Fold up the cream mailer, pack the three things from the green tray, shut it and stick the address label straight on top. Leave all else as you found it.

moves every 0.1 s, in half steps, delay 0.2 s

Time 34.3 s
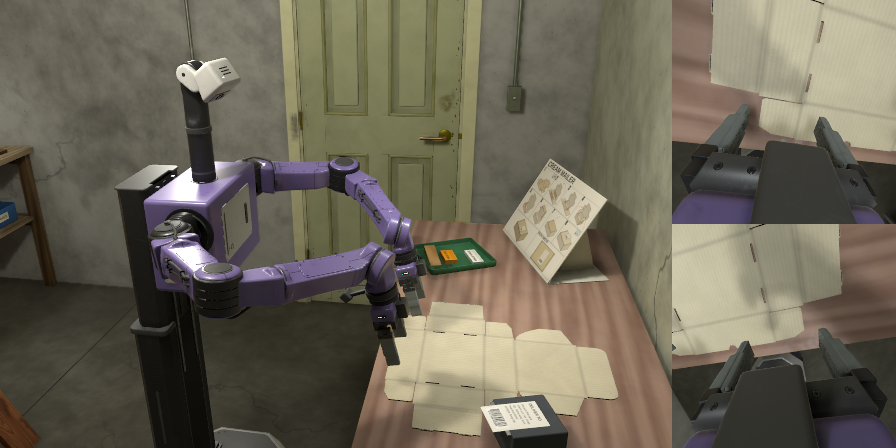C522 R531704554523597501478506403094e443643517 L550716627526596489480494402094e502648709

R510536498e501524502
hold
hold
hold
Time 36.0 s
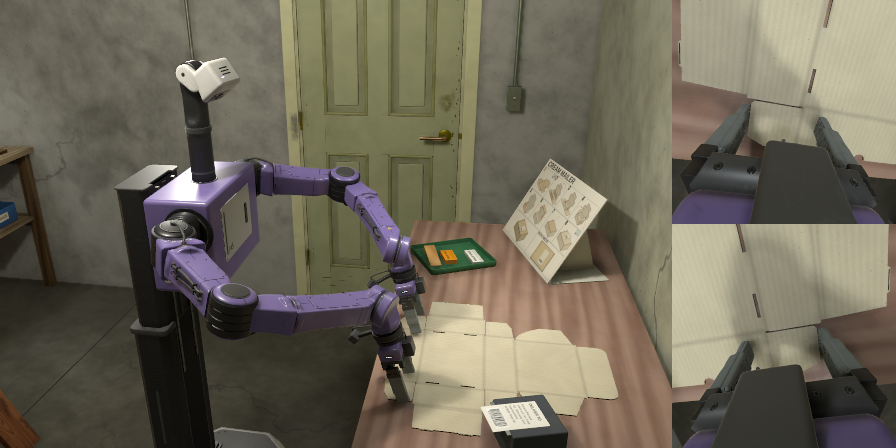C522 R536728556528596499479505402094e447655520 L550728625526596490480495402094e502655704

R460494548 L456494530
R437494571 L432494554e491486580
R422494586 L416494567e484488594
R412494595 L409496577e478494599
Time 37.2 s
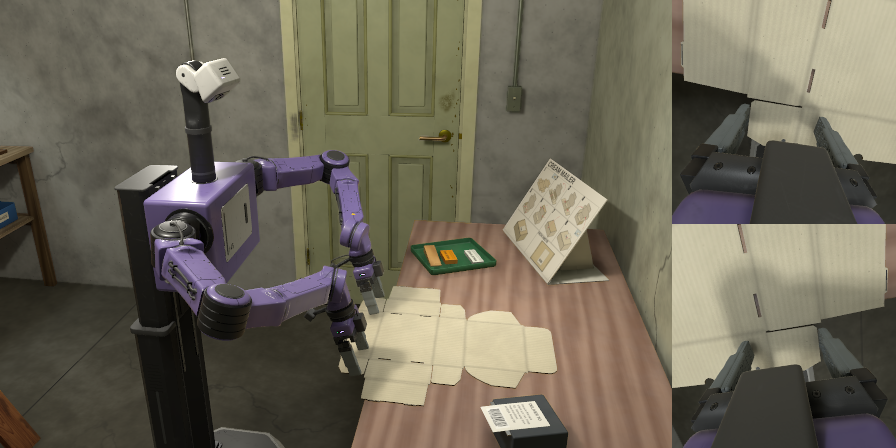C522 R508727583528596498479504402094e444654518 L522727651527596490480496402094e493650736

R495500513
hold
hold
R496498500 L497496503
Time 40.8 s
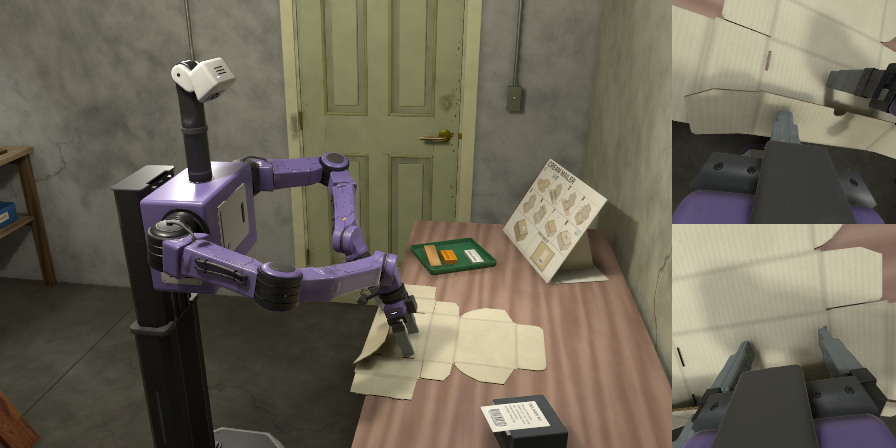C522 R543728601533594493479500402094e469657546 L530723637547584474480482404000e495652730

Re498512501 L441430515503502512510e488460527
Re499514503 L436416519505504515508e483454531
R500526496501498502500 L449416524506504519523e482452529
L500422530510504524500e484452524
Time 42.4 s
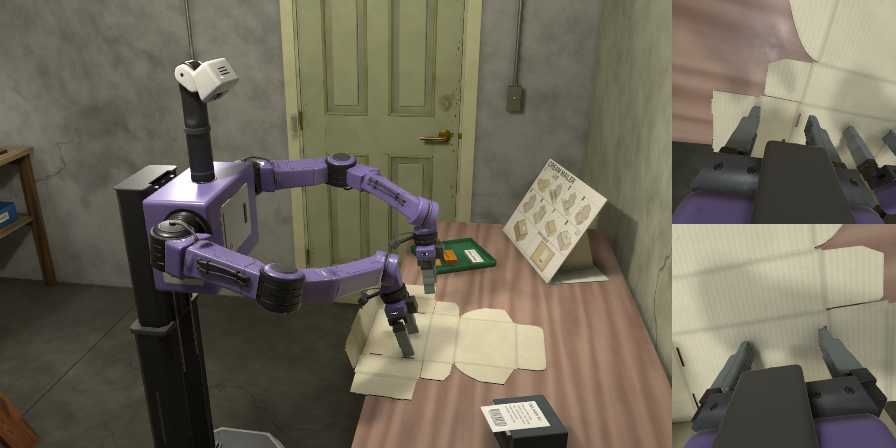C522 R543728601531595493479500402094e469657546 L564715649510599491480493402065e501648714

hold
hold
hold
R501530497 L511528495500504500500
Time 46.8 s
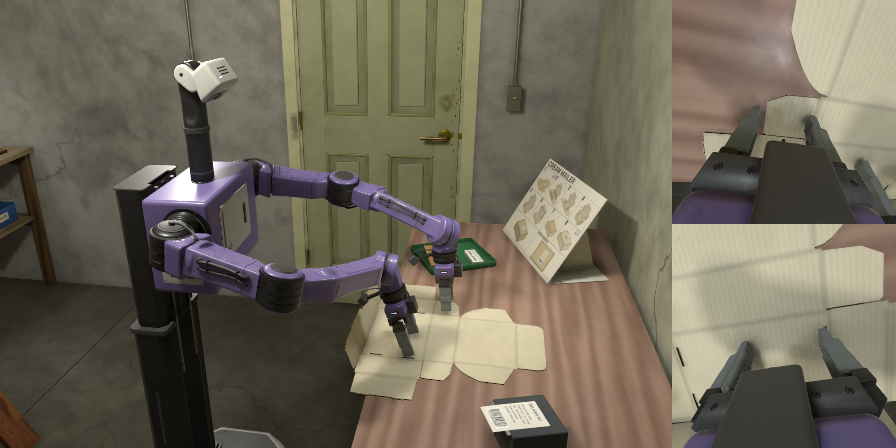C522 R543728601531595493479500402094e469657546 L573728648507599492477494403065e501657699

hold
hold
L503506488
L503504486
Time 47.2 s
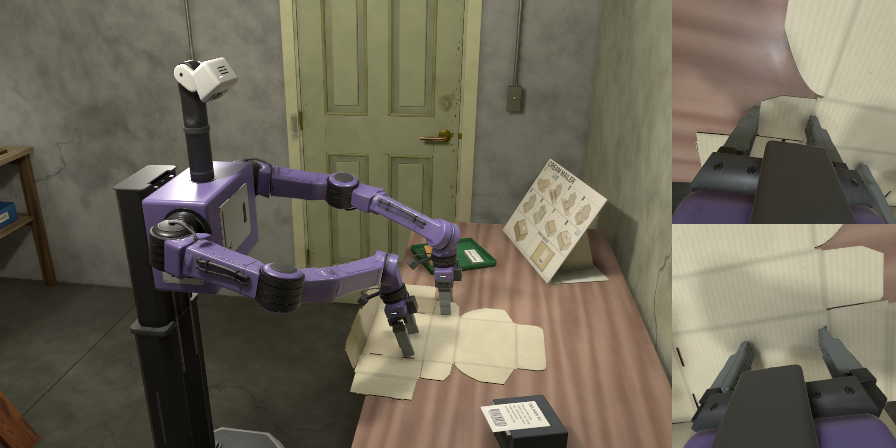C522 R543728601531595493479500402094e469657546 L572729647508600494477496403067e501657696

L502502484
L502496484
L502490484
L502482484
L501478482
L500478480
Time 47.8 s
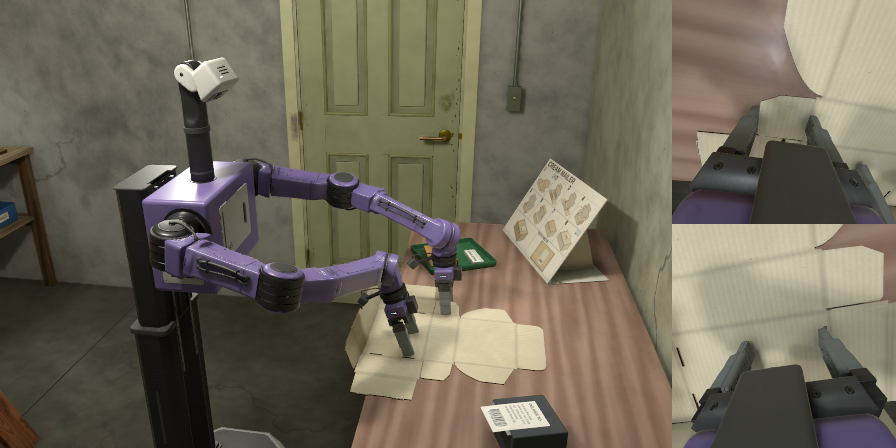C522 R543728601531595493479500402094e469657546 L572728646508600495477497403068e501656696

L501484482
hold
L502500484
hold
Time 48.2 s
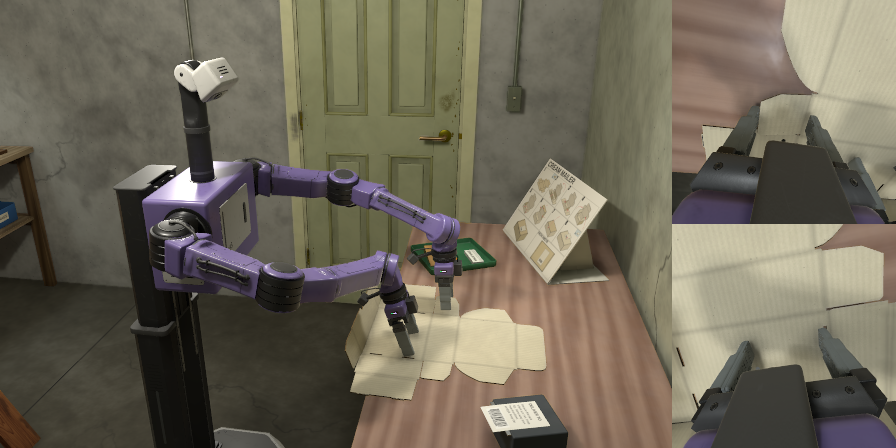C522 R543728601531595493479500402094e469657546 L572724646508600495477497403068e502654696

hold
hold
L503494481493500503500
L500484476488500503500e503500507
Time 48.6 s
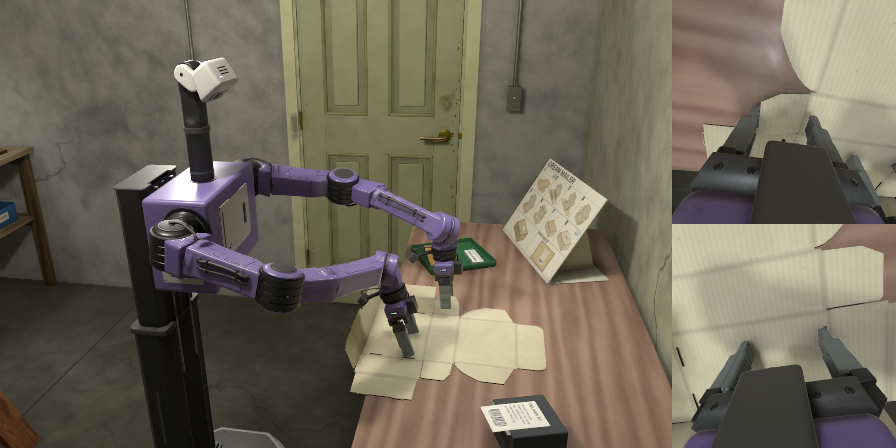C522 R543728601531595493479500402094e469657546 L572723646508600495477497403068e502654696

L500474470486500504500e501496508
L497470464485500505500e501494508
L496466456485500505500e501490502
L495466454485500505500e499490503
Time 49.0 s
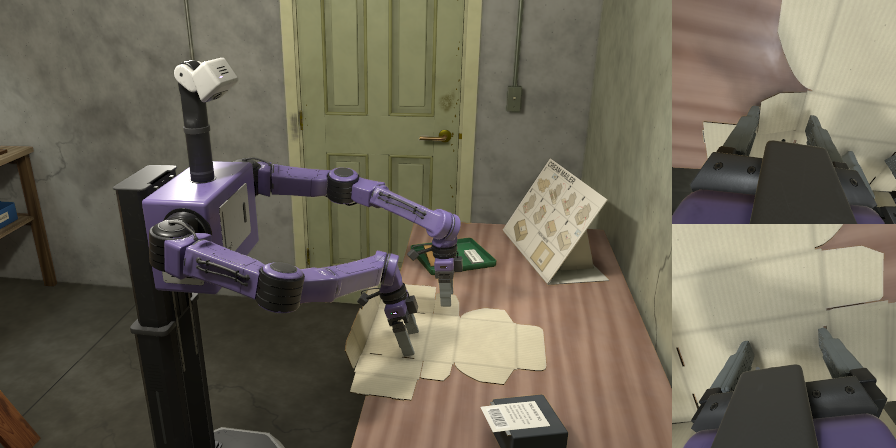C522 R543728601531595493479500402094e469657546 L572721645507599492477494403068e502653697

L504478483486500504500
L512490523488500503500
L519506553490500502500
L520520561490500502500
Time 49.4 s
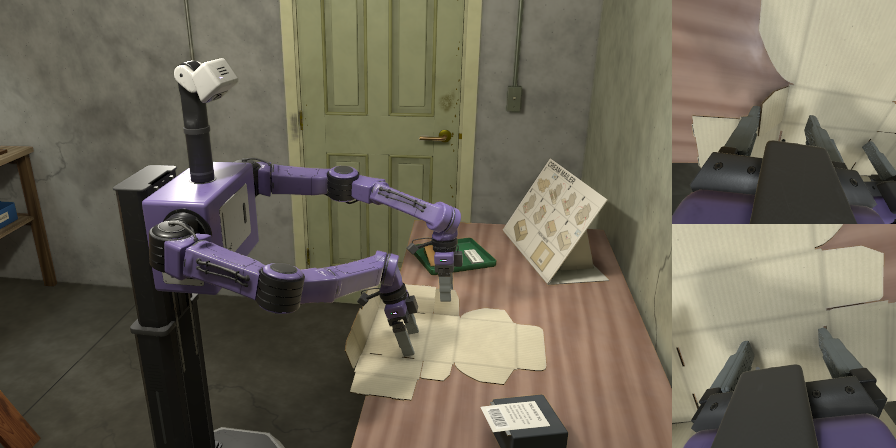C522 R543728601531595493479500402094e469657546 L571715639505599486477487403065e502652697

L515542546490500502500
L513556529493500503500
L509550516494500502500
hold
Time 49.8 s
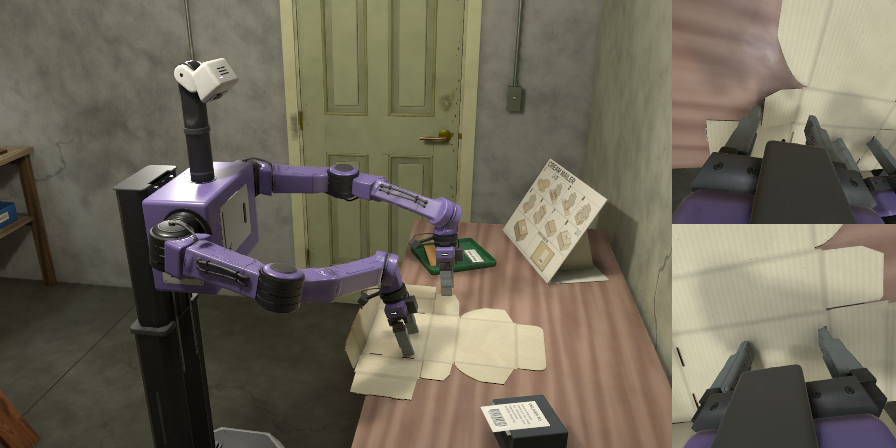C522 R543728601531595493479500402094e469657546 L573717647505598480477482404065e502653704

hold
hold
hold
hold
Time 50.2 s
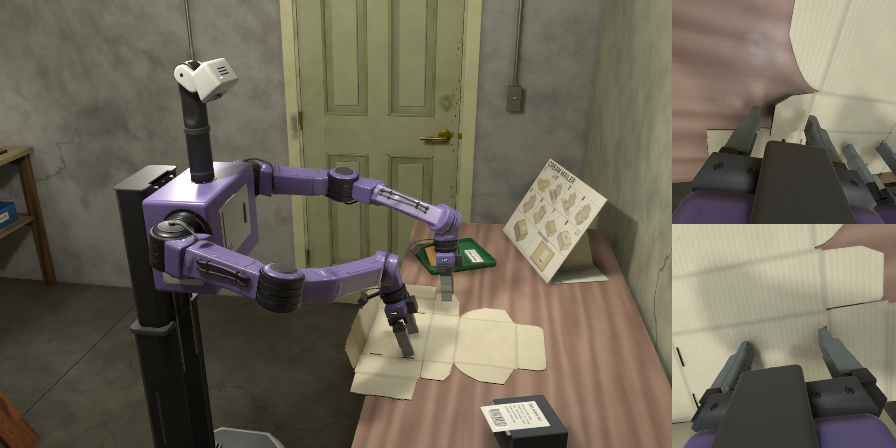C522 R543728601531595493479500402094e469657546 L573722650504597478478479405065e502655705

L504514489
L502522480
L498516466
L495500459e501504478
L492480447e499494478
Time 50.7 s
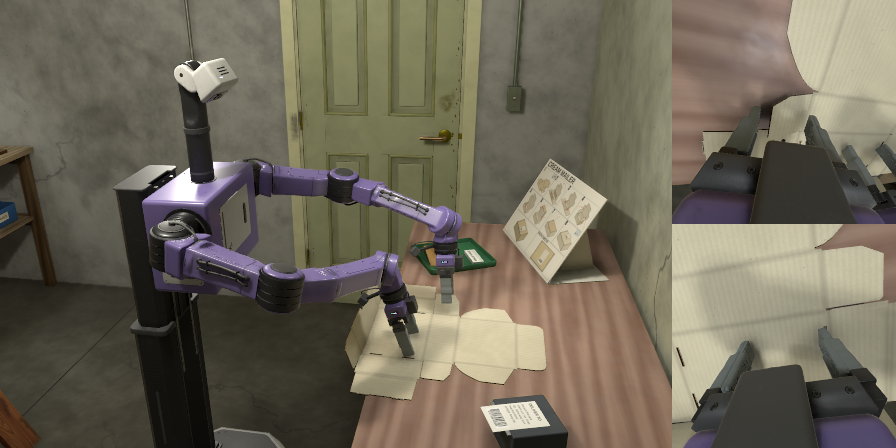C522 R543728601531595493479500402094e469657546 L573724648504597478478479405065e502656704

L491468439e504488468
L487468425502500499500e503484457
L486474417506500498500e501484447
L485482410499498487500e499486478
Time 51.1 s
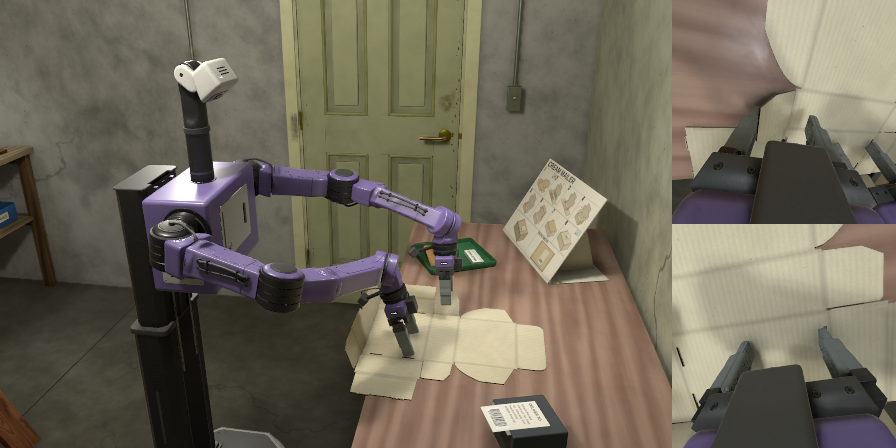C522 R543728601531595493479500402094e469657546 L571720641504597478478480405066e502655701

L484492409492496477500
L485514415486494473500
L488530427487494475500
L490542441491496480500
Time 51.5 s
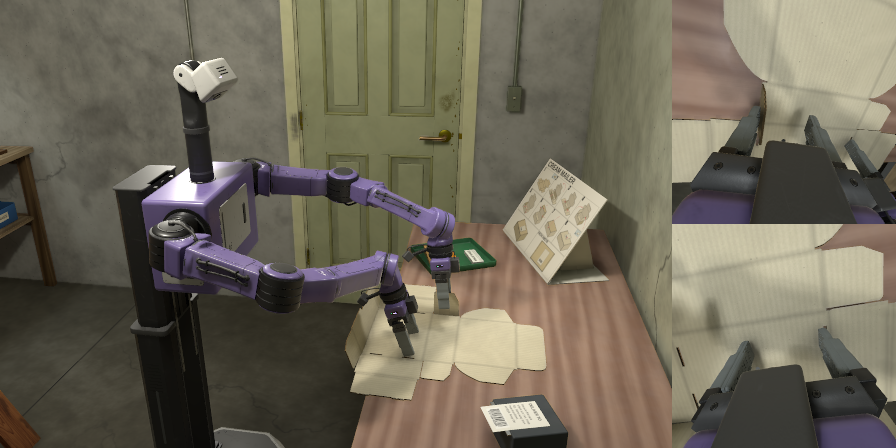C522 R543728601531595493479500402094e469657546 L568716628512597478477481404065e502653696

L494546455494498487500
L499538472497498493500
L503520488
L508482508500500500500e500494515
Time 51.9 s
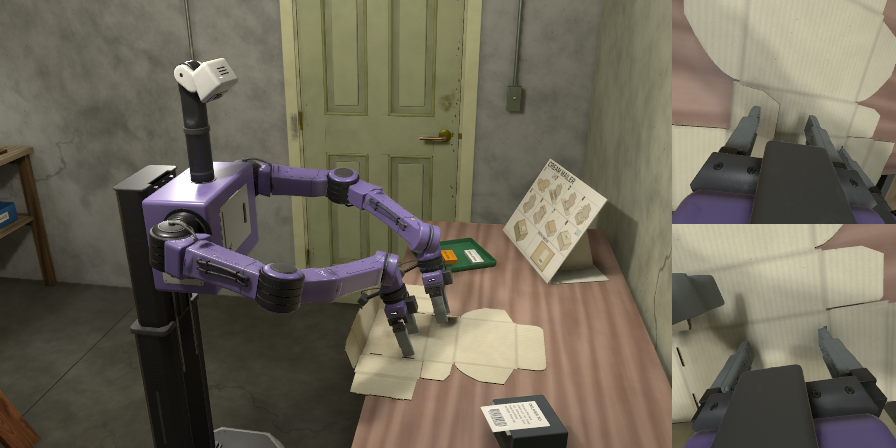C522 R543728601531595493479500402094e469657546 L566722619523594474477480405065e502653696

L510446524502500504500e501476528
L511412535501502506500e503462538
L500398541500502511483e504452544
L471410554e498452575
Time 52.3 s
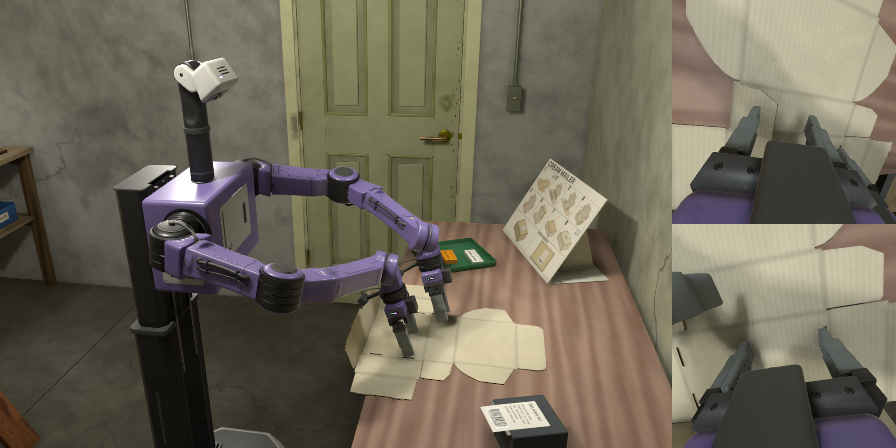C522 R543728601531595493479500402094e469657546 L566718620523594474478479405065e502653697

L439430570497502508479e487456615
L410458589493500505500e474470646
L394476603490500507484e457482662
L386490610487500506500e442494663
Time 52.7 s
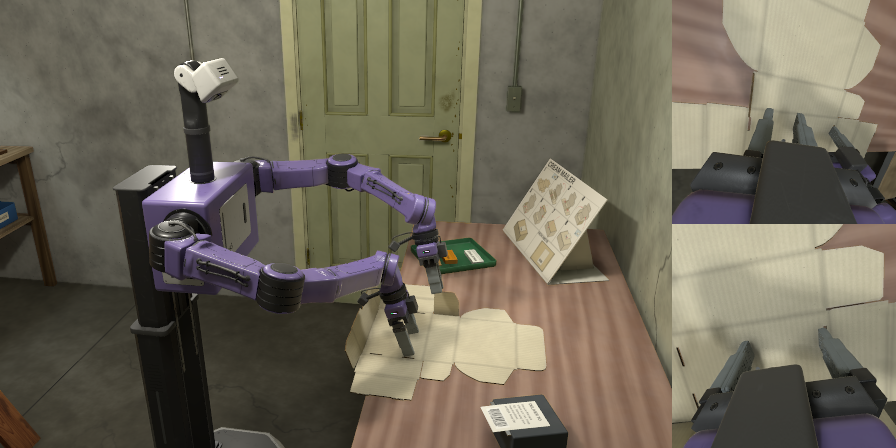C522 R543728601531595493479500402094e469657546 L561704629520594473478478405031e502646708

L384498615487500506486e425502659
L383506618485500506500e406508656
L386514619483502507500e393516645
L391524615482502508500e378522636
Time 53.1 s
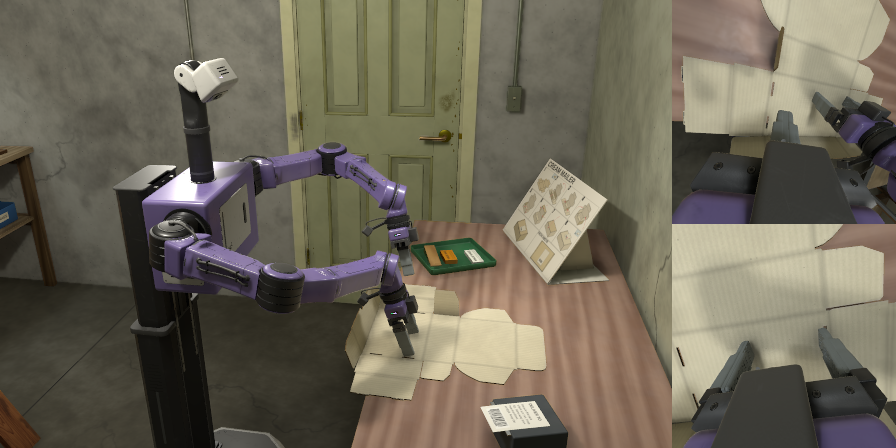C522 R543728601531595493479500402094e469657546 L543701646519592467478471407000e494643733

L394534612480502509500
L397542610480500509500
L406544604480500509500
L432536575485500506500
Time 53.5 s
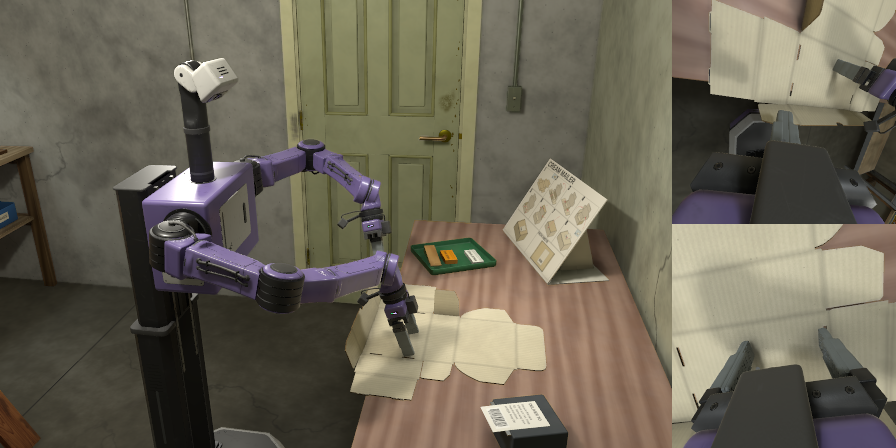C522 R543728601531595493479500402094e469657546 L525704664516589457478461410000e476646756

hold
L487512514
hold
hold
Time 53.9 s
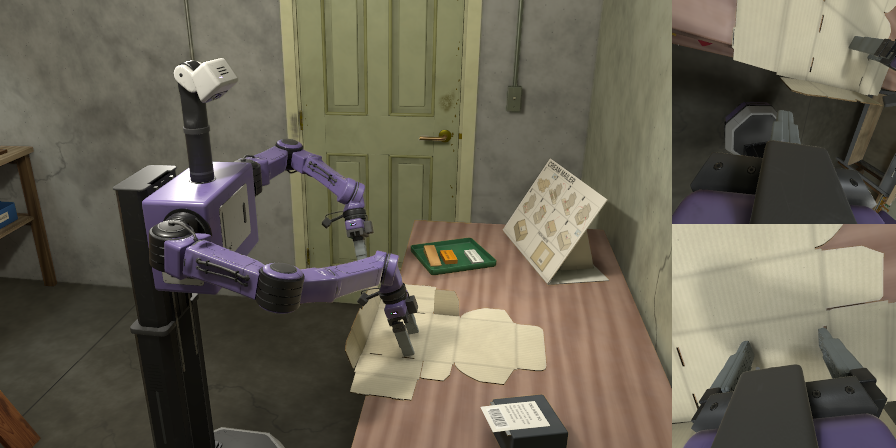C522 R543728601531595493479500402094e469657546 L514708676514586450479454414000e456648767

hold
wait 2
L510530474
L515558448
L517582427
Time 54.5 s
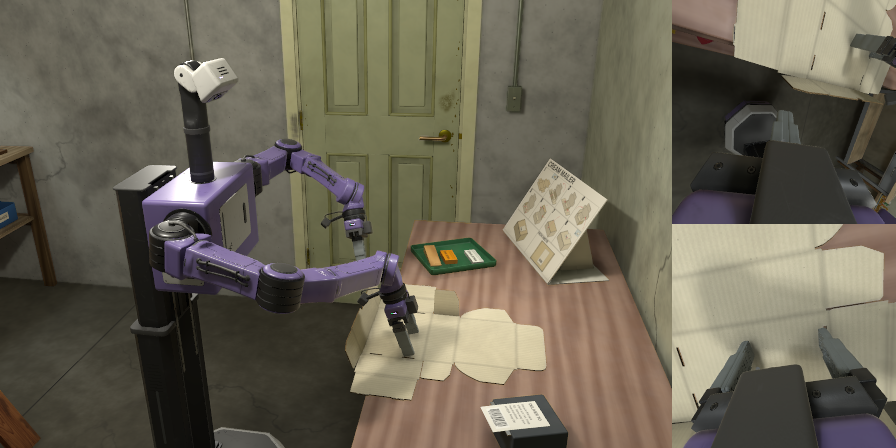C522 R543728601531595493479500402094e469657546 L514709676514586450480453414000e455648768

L520586420
L529572426499502503500
L543554438500502504500e574522448
L566524456501504508500e565516450
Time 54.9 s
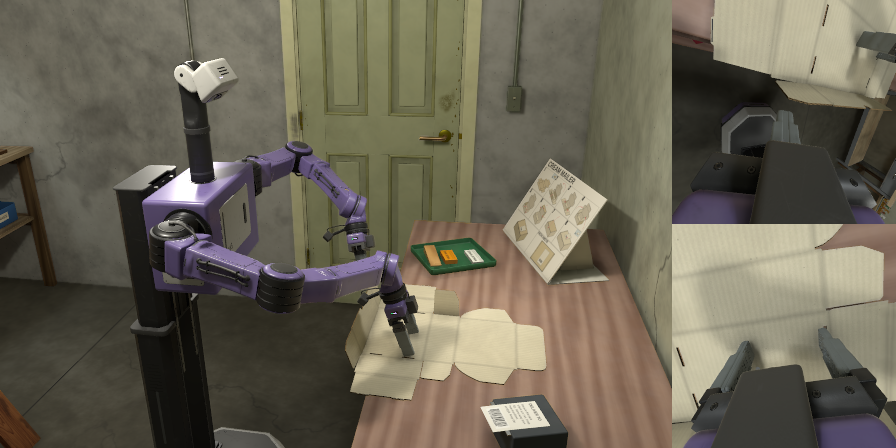C522 R543728601531595493479500402094e469657546 L515718667513586451480454414000e465650763

L581500465502504510500
L584484457502506510500
L571480439503506512500
L552482419503506512500
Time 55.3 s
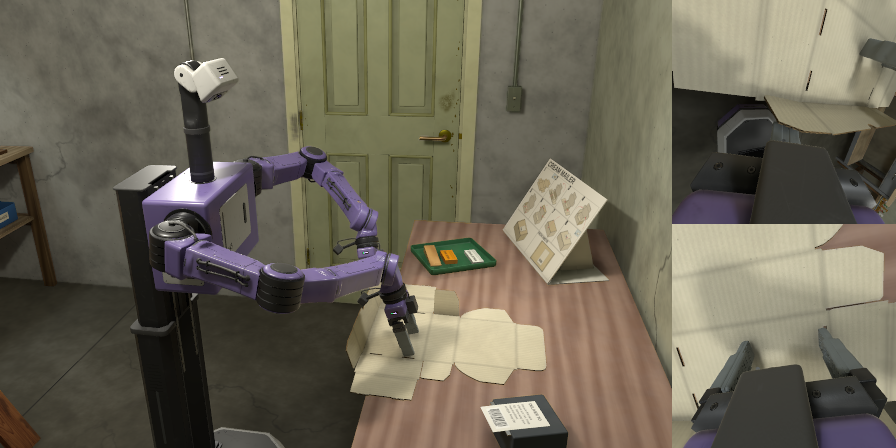C522 R543728601531595493479500402094e469657546 L523724659509587451480453414000e477653755

L532486408504508514500
L505496411502508514500e551504428
L484502418502508514500e539504439
L463510431503506512500e528508453
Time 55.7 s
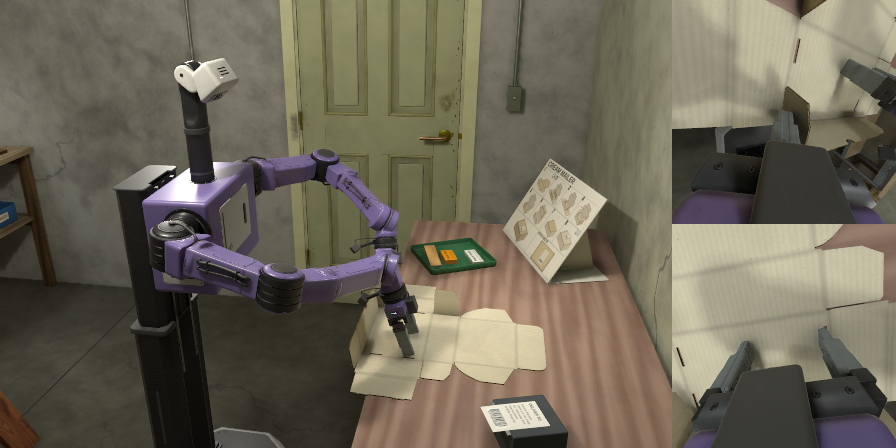C522 R543728601531595493479500402094e469657546 L532721649502588452480453414000e488652743

L458514444502504510500
L467514464
L487508486
L520500522499498498500
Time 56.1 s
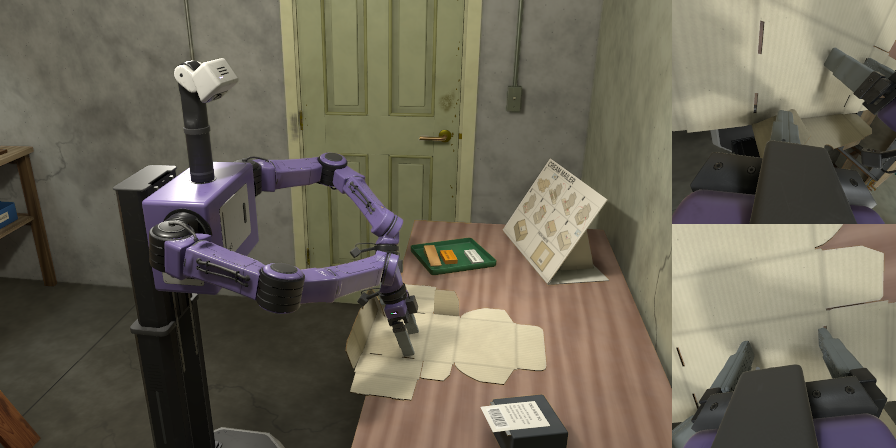C522 R543728601531595493479500402094e469657546 L527721637494588454479453414000e493653735

L550494559498496494500
L558494593497494488500e462496562
L549500612498490481500e443498584
L511514611500484465500e420500602
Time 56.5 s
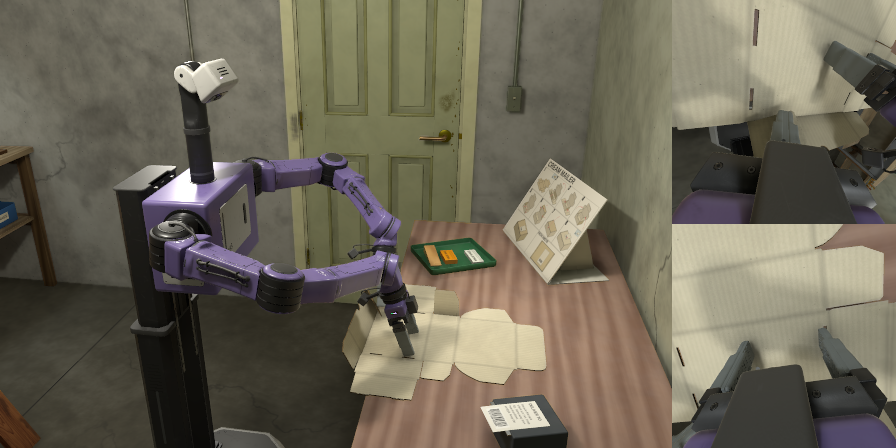C522 R543728601531595493479500402094e469657546 L527721638494588453480453414000e493652736

L475528598501478452500e406502604
L445540578502474445500e400510596
L433542557501474443500
L447558528501480456500
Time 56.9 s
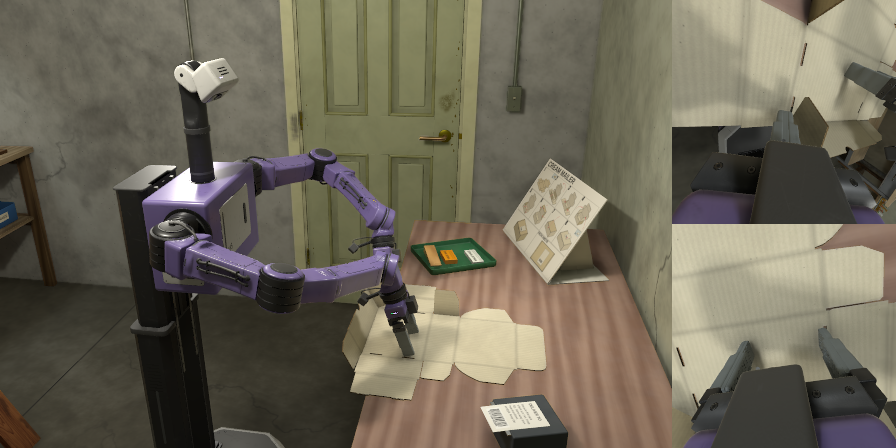C522 R543728601531595493479500402094e469657546 L531722656512588453479456413000e482652750

L471578499499490472500
L505584481
L528576475500500496500
L540540481
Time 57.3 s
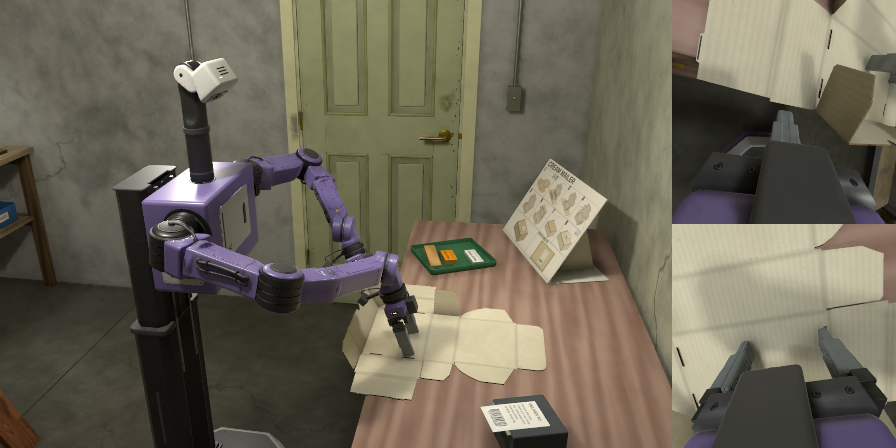C522 R543728601531595493479500402094e469657546 L521730663540581457479462410000e471656759

L541502489
L533466495
L523442499
L514426496
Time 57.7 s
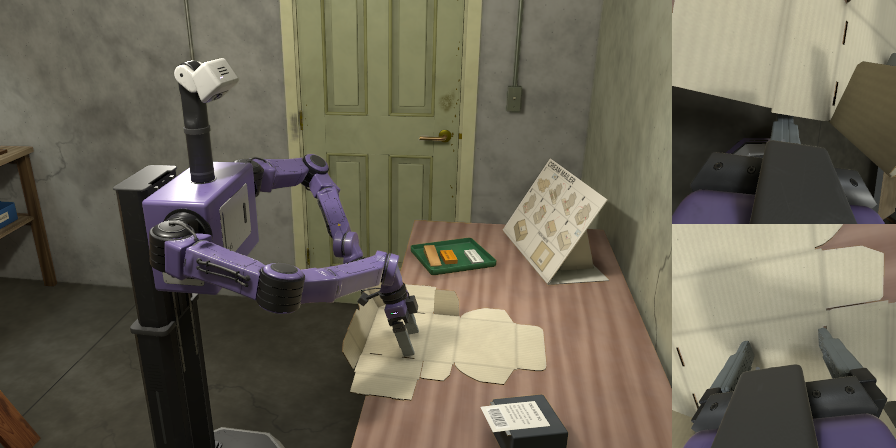C522 R543728601531595493479500402094e469657546 L525738660541580457479462410000e476659754

L513418490
L508418477
L506424465
L503438446
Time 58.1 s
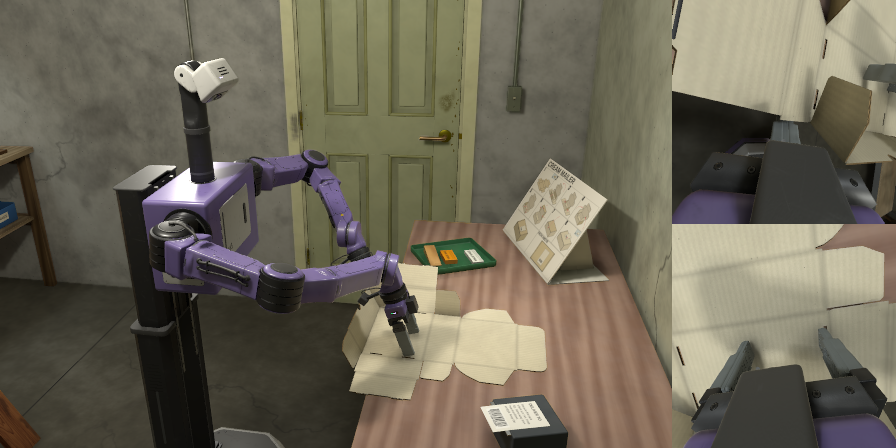C522 R543728601531595493478500402094e469657546 L527729659541580457479463410000e476655755

L499454433e538496466
L499472442
L500486461
hold
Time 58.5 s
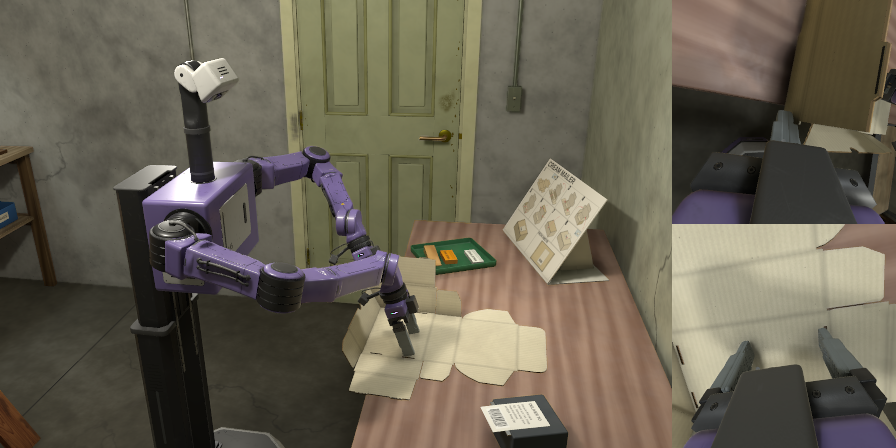C522 R543728601531595493478500402093e469657546 L527718653541580457479463410000e479652753

hold
hold
hold
hold
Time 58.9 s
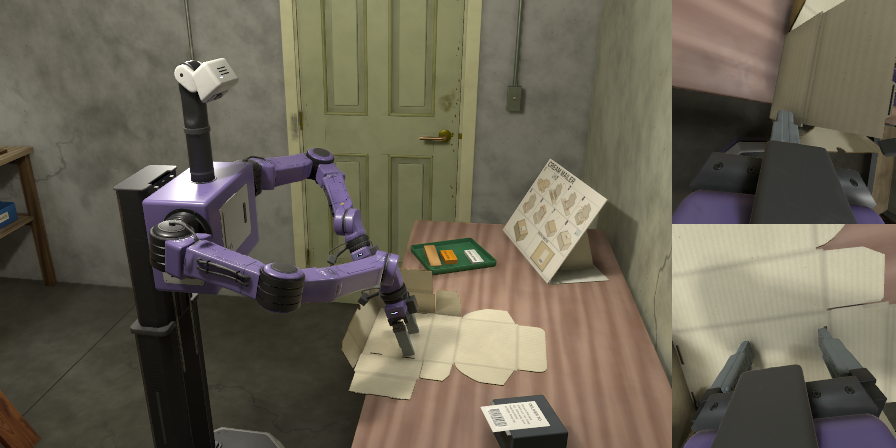C522 R543728601531595493479500402093e469657546 L526716649541581457479463410000e482652750

L505502502
L510508533
L511514570499500503500
L491518591502504510500
L469510590506508519500
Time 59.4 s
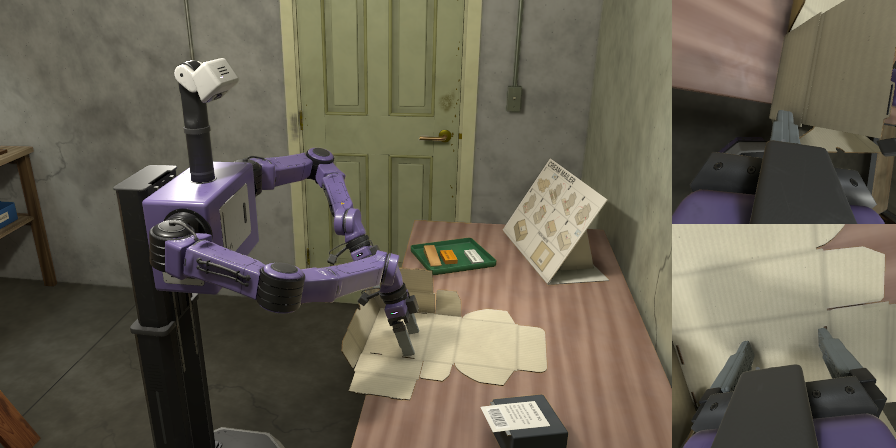C522 R543728601531595493479500402093e469657546 L527716649541580457478463410000e481652751

L456480565512510528500
L457442536520512531500
L469406509526512530500
L484388487532512528513e545454468
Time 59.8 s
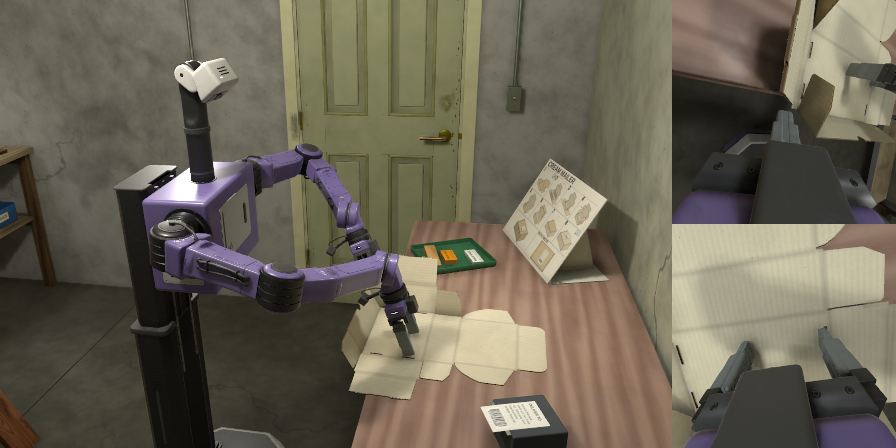C522 R543728601531595493479500402093e469657546 L523717663534584458479463410000e471650760

L516404456531508517500
R498526496 L546436425530504504524
R500496491 L575470398527502493500
R504464483502498506491e494484485 L592492381527500486516e608468353
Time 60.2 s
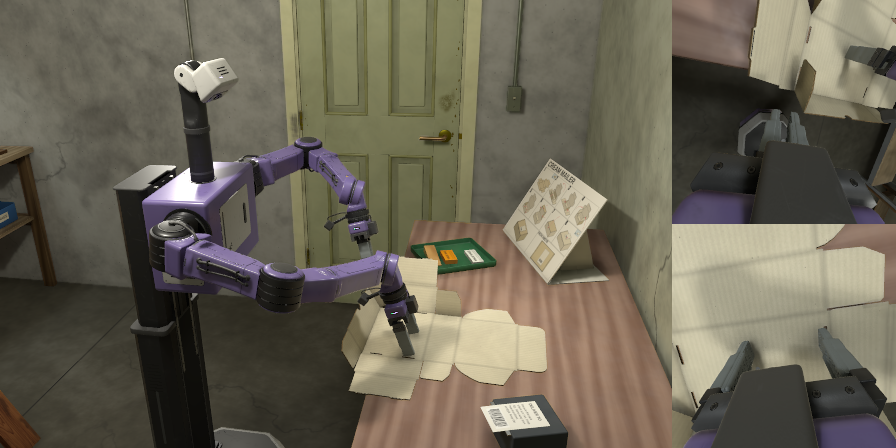C522 R543728601531595493479500402093e469657546 L519702663520593469478473406013e475644756

R515452450505498511500e490482476 L598502375524498481500e597478340
R526450419509500516490e486486473 L595508372524498479519e579486335
R536466391510500522500e488494477 L585526378518498481500e563500340
R541478378512502523490e493500488 L575552387514498487521e544520350
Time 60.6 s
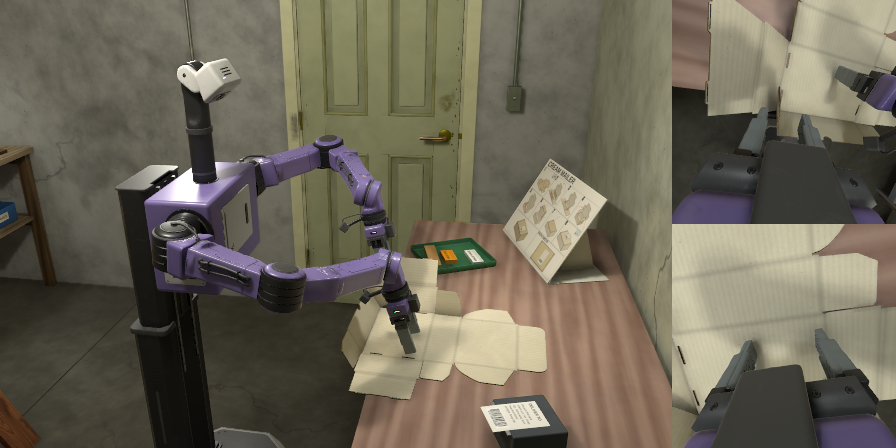C522 R544725598529596494479500402084e469656544 L532699647524596483477489403045e492638735

R546486371511502526500e501502502 L562582401508500494500e534542372
R543490377512502523500e508502514 L549606416504500500509e517558388
R531492410509502516500e509500516 L530620439e513568418
Re507502512 L515624459e506568439
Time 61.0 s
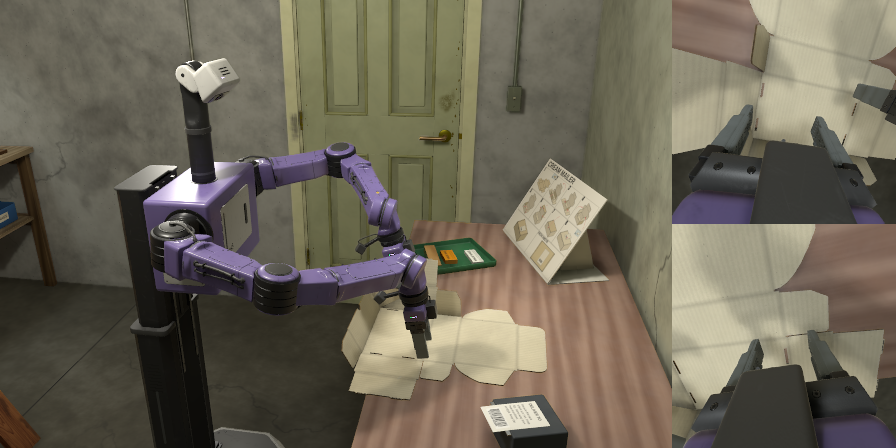C522 R550720580517599500478503402065e467655542 L545705629530595492477499403085e501639711

R505498481502500504500 L504606479e499558468
L500580491
L500558500
L500546500
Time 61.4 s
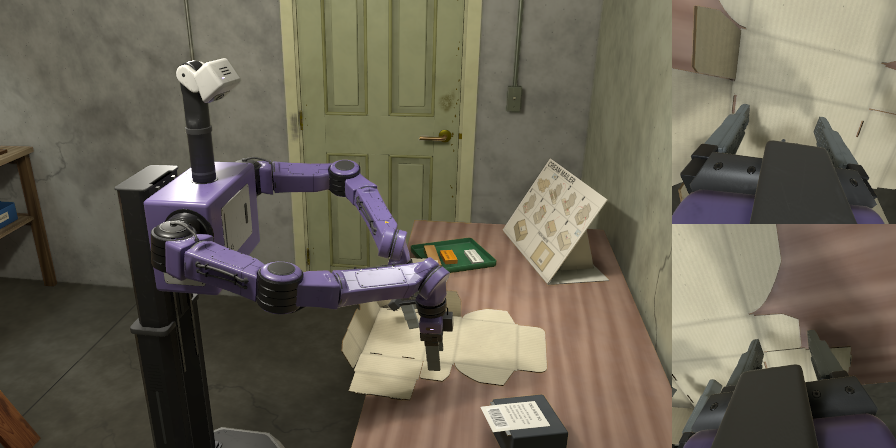C522 R554719569510599504477506403065e468655544 L548723620529595493477500403094e502649700

L500532500
hold
hold
hold
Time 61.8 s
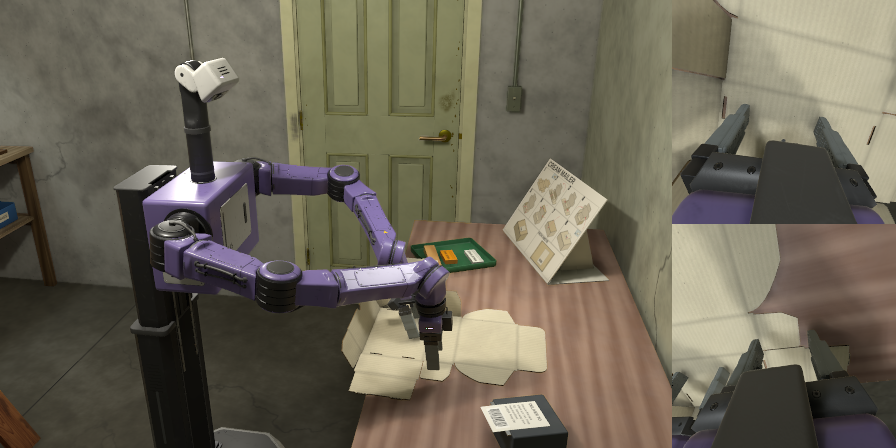C522 R553718569510599504477506403065e468655544 L548728620531595493477500403094e502652698

hold
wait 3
R510506498
R512506497
R512508497
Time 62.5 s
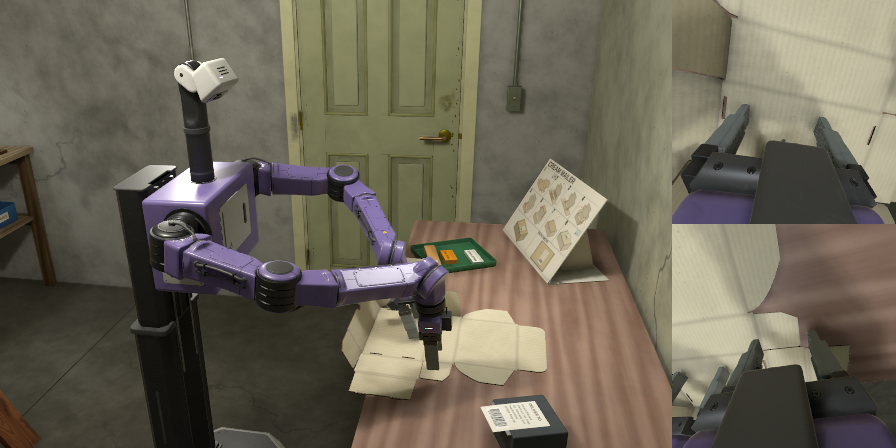C522 R553719569510599503477506403065e468655544 L548728620531595493477500403094e502652698

hold
hold
hold
R506508498
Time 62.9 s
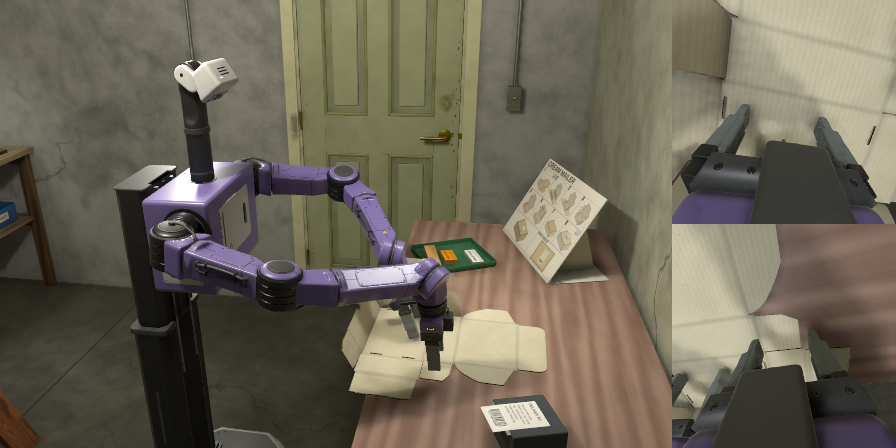C522 R554719569510599503477506403065e469656545 L548728620531595493477500403094e502652698

R506530498500504500500
R504552500
R505564502498506501500
R506558504
R508542509
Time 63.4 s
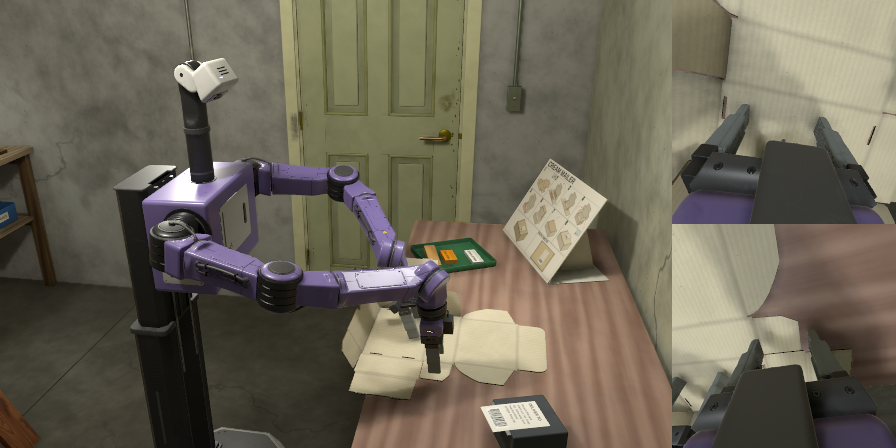C522 R554722569510599503476506403065e469657546 L548728620531595493477500403094e502652698

R508524514
R511512519
R510506522
R510500518
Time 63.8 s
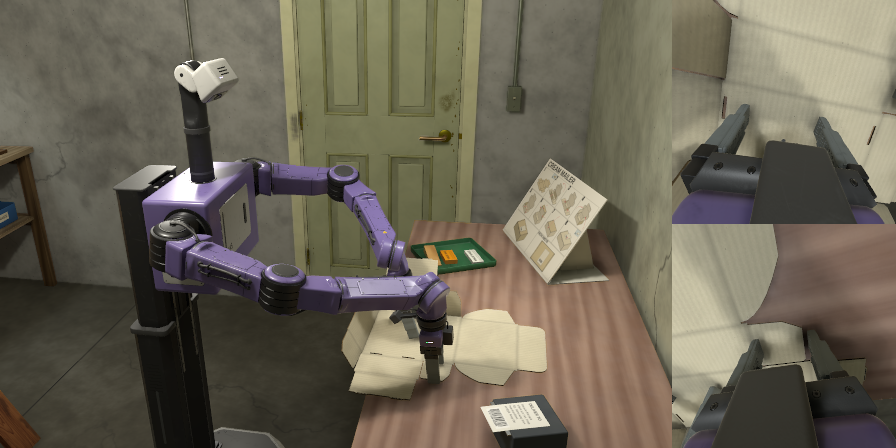C522 R555729570510599502475505403065e470659548 L548728620531595493477500403094e502652698

R508494514
R508486514
R508478514504498500500e502496499
R509472516506498499500
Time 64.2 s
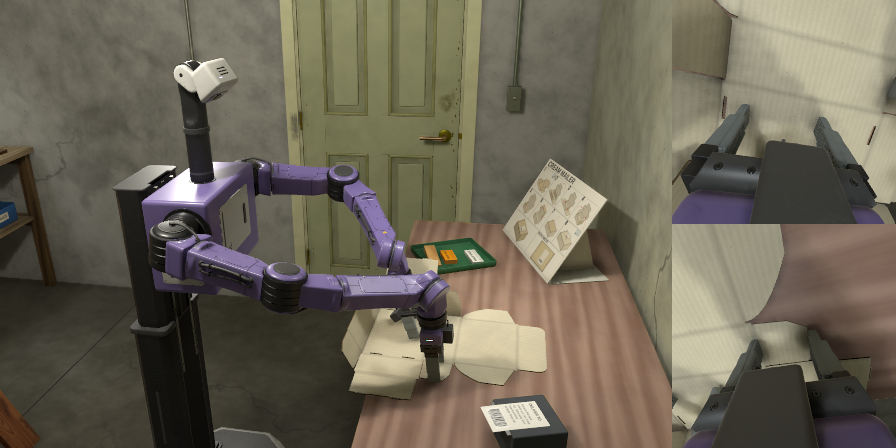C522 R555729572510600501474504403067e471659550 L548728620531595493477500403094e502652699

R511468519508500499500
R511464526510500498500
R514458531514500496500
R516456543516500497500
